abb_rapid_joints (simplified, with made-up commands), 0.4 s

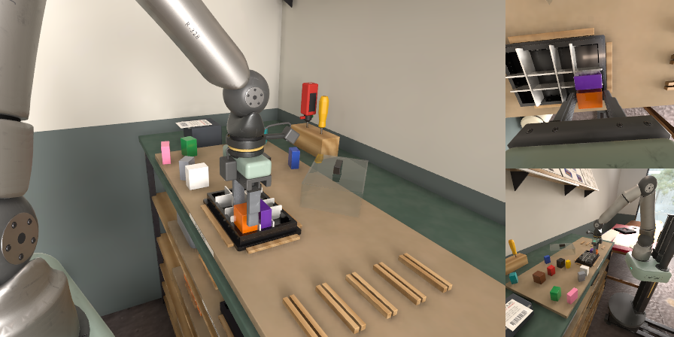R joints -43 23 -47 127 26 40 -2, 429 11 76, 0 0 -100, -34 -94 0, 52. Torso joints 510. Base. Camera 37 -386 401, 66 64 -39, 70 -71 1
MoveAbsJ [-42.8,22.6,-47.3,126.8,25.7,40.4,-2.3], v10, fine, tool0;
g_MoveTo 52.1;
Set_torso [510.3];
Set_base [0.0,0.0,0.0];

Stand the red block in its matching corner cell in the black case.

MoveAbsJ [-45.2,20.2,-49.5,125.4,22.2,43.4,1.0], v60, fine, tool0;
g_MoveTo 51.6;
Set_base [-0.2,0.1,0.0];
